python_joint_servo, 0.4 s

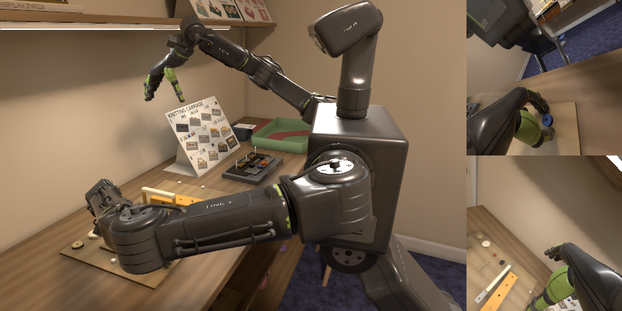R joints 114 35 -78 82 -101 93 -135, 562 -178 385, 0 0 -100, 100 0 0, 96, tips 15 -12 123, 21 106 124, 4 106 125, -13 107 122, -28 104 102. L joints 79 25 -92 66 117 -97 -117, 456 128 23, -1 -1 -100, 93 37 -1, 34, tips 16 -22 125, 24 -72 125, 6 -72 126, -10 -40 66, -21 -39 60. Torso joints 369. Base. Camera 72 689 574, 27 -89 -37, -96 -29 -1
right.servo_j([1.983, 0.615, -1.353, 1.428, -1.771, 1.623, -2.354])
right.gripper.move(0.096)
right.move_thumb(0.015, -0.012, 0.123)
right.move_index(0.021, 0.106, 0.124)
right.move_middle(0.004, 0.106, 0.125)
right.move_ring(-0.013, 0.107, 0.122)
right.move_little(-0.028, 0.104, 0.102)
left.servo_j([1.382, 0.432, -1.606, 1.156, 2.046, -1.693, -2.037])
left.gripper.move(0.034)
left.move_thumb(0.016, -0.022, 0.125)
left.move_index(0.024, -0.072, 0.125)
left.move_middle(0.006, -0.072, 0.126)
left.move_ring(-0.010, -0.040, 0.066)
left.move_little(-0.021, -0.039, 0.060)
torso.move(0.369)
base.move(0.000, 0.000, 0.000)

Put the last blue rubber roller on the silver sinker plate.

left.servo_j([1.379, 0.432, -1.605, 1.154, 2.047, -1.693, -2.041])
left.gripper.move(0.018)
left.move_thumb(0.015, -0.030, 0.125)
left.move_index(0.024, -0.062, 0.125)
left.move_middle(0.006, -0.061, 0.126)
left.move_ring(-0.010, -0.040, 0.065)
left.move_little(-0.022, -0.039, 0.059)
